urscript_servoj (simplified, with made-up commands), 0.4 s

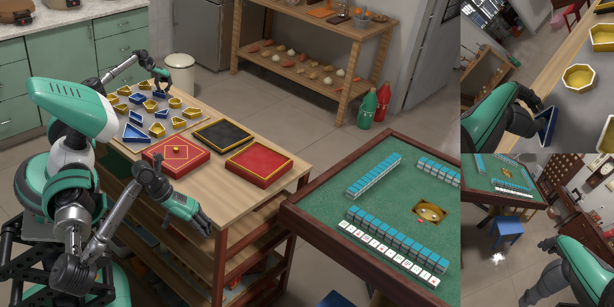R joints 128 95 -60 112 -93 108 -148, 393 -458 259, 1 1 -100, 94 -33 0, 96, tips 15 -12 123, 21 106 124, 4 106 125, -13 107 122, -28 104 102. L joints 98 79 -64 41 96 -69 -36, 507 731 46, 0 0 -100, -99 -12 0, 14, tips 15 -32 124, 23 -61 126, 6 -61 125, -10 -40 66, -22 -39 59. Torso joints 128. Base. Camera 211 -1381 1194, 25 77 -58, 96 -26 6
right: servoj([2.2382, 1.6554, -1.0439, 1.9620, -1.6315, 1.8769, -2.5886])
right: rq_move(0)
right: set_thumb([0.015, -0.012, 0.123])
right: set_index([0.021, 0.106, 0.124])
right: set_middle([0.004, 0.106, 0.125])
right: set_ring([-0.013, 0.107, 0.122])
right: set_little([-0.028, 0.104, 0.102])
left: servoj([1.7062, 1.3871, -1.1102, 0.7147, 1.6836, -1.2099, -0.6207])
left: rq_move(217)
left: set_thumb([0.015, -0.032, 0.124])
left: set_index([0.023, -0.061, 0.126])
left: set_middle([0.006, -0.061, 0.125])
left: set_ring([-0.010, -0.040, 0.066])
left: set_little([-0.022, -0.039, 0.059])
set_torso([0.128])
set_base([0.000, 0.000, 0.0000])

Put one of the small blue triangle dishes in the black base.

left: servoj([1.6766, 1.3940, -1.1127, 0.7232, 1.7083, -1.1876, -0.6248])
left: rq_move(219)
left: set_thumb([0.015, -0.033, 0.124])
left: set_index([0.023, -0.060, 0.126])
left: set_middle([0.006, -0.059, 0.125])
left: set_little([-0.021, -0.039, 0.060])
set_base([0.000, 0.000, 0.0001])
